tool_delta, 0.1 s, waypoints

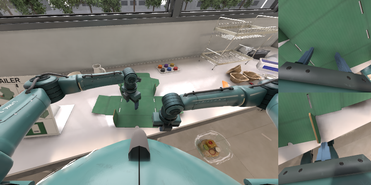R 114 463 195, 1 100 1, 100 -1 0, 0. L -45 461 350, 0 100 -1, 70 0 -71, 70. Base. Head 0 46. Camera 1325, 0 72 70, 100 0 0

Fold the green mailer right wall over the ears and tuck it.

R500500500501500500500 L499500502500500498500 B499500500 E500499
